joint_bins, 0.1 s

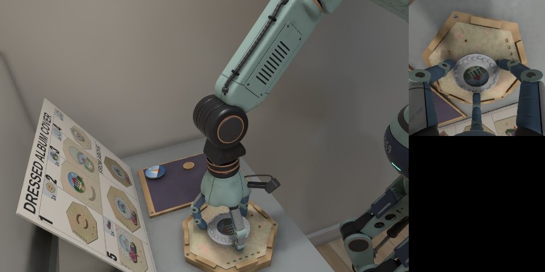R joints -27 49 80 -5 44 -23, 511 268 36, 0 0 -100, 60 80 0, 90, tips 0 -54 147, 46 26 147, -46 26 147. Torso joints 282. Base. Camera 481 736 539, 11 -85 -51, -99 -7 -9

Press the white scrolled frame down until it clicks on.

128 126 129 128 129 128 150 128 133 128 124 125 128 132 126 128 128 128 128 128
